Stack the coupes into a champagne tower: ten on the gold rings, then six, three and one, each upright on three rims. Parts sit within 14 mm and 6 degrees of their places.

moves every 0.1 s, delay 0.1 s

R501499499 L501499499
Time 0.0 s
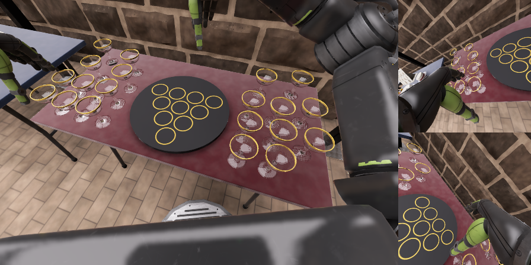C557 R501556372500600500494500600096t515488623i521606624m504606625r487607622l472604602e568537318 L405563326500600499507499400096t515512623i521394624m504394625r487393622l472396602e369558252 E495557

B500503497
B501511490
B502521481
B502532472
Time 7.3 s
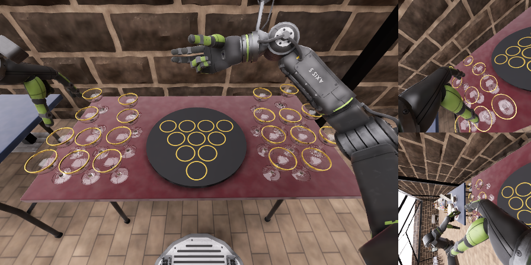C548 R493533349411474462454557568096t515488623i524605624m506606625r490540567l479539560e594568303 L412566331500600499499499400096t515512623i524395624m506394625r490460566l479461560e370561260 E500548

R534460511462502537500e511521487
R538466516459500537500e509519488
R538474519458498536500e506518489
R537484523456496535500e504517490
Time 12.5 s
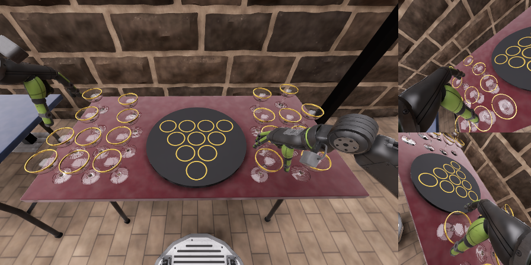C548 R560610322500600500442500582096t515488623i524605624m506606625r490540566l479539560e626585252 L412566331500600499499499400096t515512623i524395624m506394625r490460566l479461560e370561261 E500548

R500512499
R500507500
R500504500
hold
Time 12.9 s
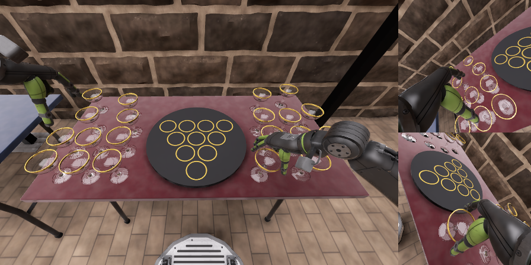C548 R560614322500600500442500582096t515488623i524605624m506606625r490540566l479539560e626586250 L412566331500600499499499400096t515512623i524395624m506394625r490460566l479461560e370561261 E500548

hold
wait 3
R501498499
hold
hold
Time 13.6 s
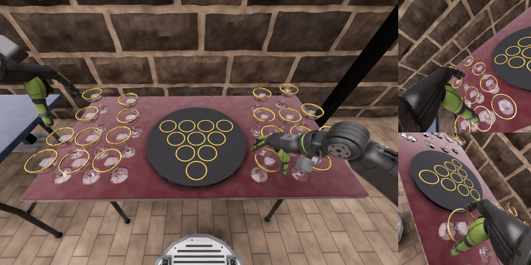C548 R560614321500600500442500582096t515488623i524605624m506606625r490540566l479539560e626586250 L412566331500600499499499400096t515512623i524395624m506394625r490460566l479461560e370561261 E500548

hold
Rt500509501i500488501m500491500
Rt500512501i500485501m500488500
Rt500513501m500488500
Rt500503500i500503500m500495500
Ri500502500m501500500
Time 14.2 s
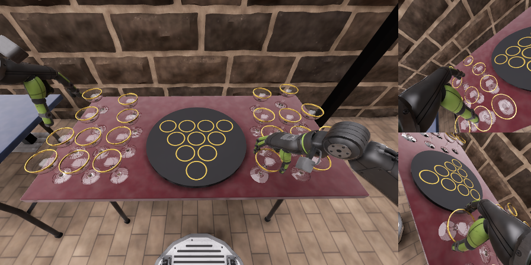C548 R560614321500600500442500582083t515497624i524594625m506595625r490540566l479539560e626586250 L412566331500600499499499400096t515512623i524395624m506394625r490460566l479461560e370561261 E500548

R500499500t500508501i499494500m500498500r500500499l500500499
Rt500514501i499490500m500494500r500500497l500500497
Rt500518501i499490501m500491500l501500497
Rr500500497
